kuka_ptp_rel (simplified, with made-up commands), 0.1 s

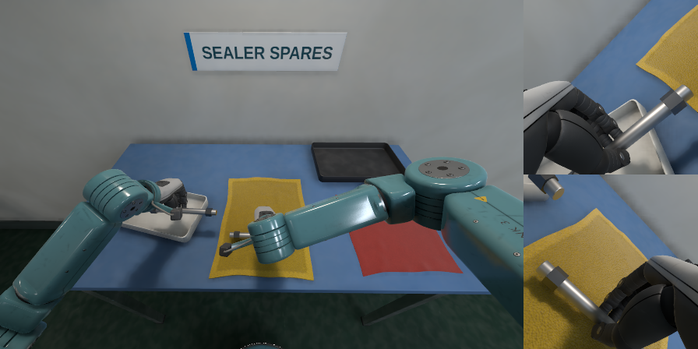R joints 82 13 -107 112 32 -89 109, 420 -2 832, 0 -1 -100, 100 -1 0, 10, tips 15 34 124, 20 59 126, 4 60 125. L joints 26 35 -24 128 22 -93 37, 465 223 890, 0 1 -100, -100 2 0, 10, tips 15 -34 124, 21 -59 126, 4 -60 125. Torso joints 291. Base. Head 0 46. Camera 156 0 1347, 70 0 -72, 0 -100 0

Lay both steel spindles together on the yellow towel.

R: PTP_REL {A1 -0.10, A2 -0.18, A3 -0.53, A4 -0.50, A5 -0.23, A6 0.52, A7 0.27}
R: GRIP(0.0)
L: PTP_REL {A1 -0.07, A2 0.00, A3 -0.02, A4 -0.04, A5 -0.04, A6 0.09, A7 0.00}
L: GRIP(0.0)
